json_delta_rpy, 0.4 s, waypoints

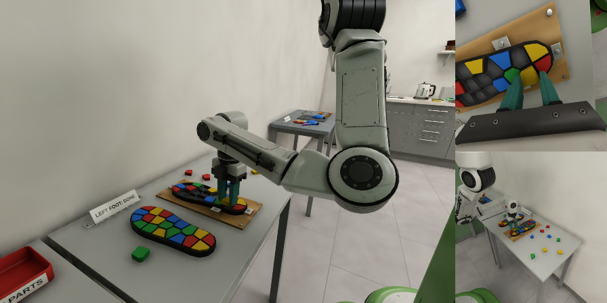R 577 86 53, 0 0 -100, -95 32 0, 33. Base. Camera 361 640 414, 35 -88 -33, -92 -38 3

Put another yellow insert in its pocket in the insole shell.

{"arm": {"position": {"x": -0.6, "y": 0.6, "z": -4.3}, "rotation": {"roll": -0.5, "pitch": 0.2, "yaw": 0.5}, "grip": 0.00}}
